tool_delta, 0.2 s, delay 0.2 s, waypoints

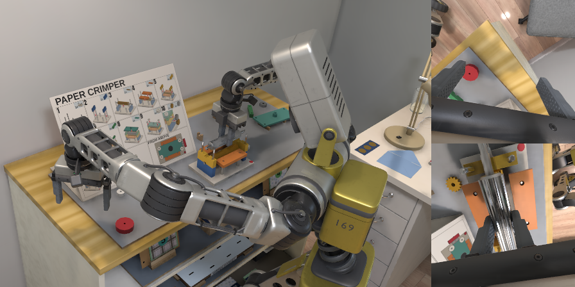R 126 895 1342, -1 100 -1, 70 0 -72, 27. L -245 847 936, 0 100 0, -99 0 11, 110. Base. Camera 1016, 6 56 82, 99 -10 0

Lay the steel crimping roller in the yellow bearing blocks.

R501500513500500500473 L500500500500500501500 B500500500
